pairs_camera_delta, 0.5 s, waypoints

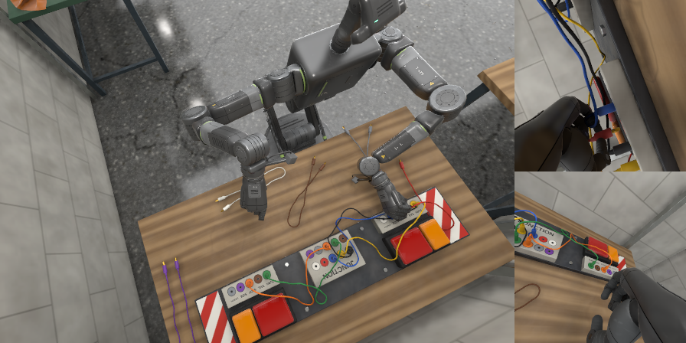R 10 102 745, 4 31 95, 2 95 -31, 15, tips 17 26 107, 17 68 108, 6 43 74, -10 40 66, -22 39 59. L 548 143 850, 93 34 16, 27 -89 36, 2, tips 18 -34 106, 19 -56 108, 6 -46 62, -10 -43 56, -22 -42 51. Base. Camera 1781, -4 -31 -95

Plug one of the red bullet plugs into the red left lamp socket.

R: position x=+0 y=+0 z=+0 rotation rx=+0.0 ry=+0.0 rz=+0.0 grip=+1 thumb thumb_x=+0 thumb_y=-1 thumb_z=+0 index index_x=+0 index_y=+0 index_z=+0 middle middle_x=+0 middle_y=+0 middle_z=+0 ring ring_x=+0 ring_y=+0 ring_z=+0 little little_x=+0 little_y=+0 little_z=-1 | L: position x=+0 y=+2 z=+2 rotation rx=+0.4 ry=+0.2 rz=+0.0 grip=-1 thumb thumb_x=+4 thumb_y=-29 thumb_z=-21 index index_x=+6 index_y=+26 index_z=-22 middle middle_x=+0 middle_y=+0 middle_z=+0 ring ring_x=+0 ring_y=+0 ring_z=+0 little little_x=+1 little_y=+1 little_z=-1 | base forward=+0 left=+0 turn_left=+0.0
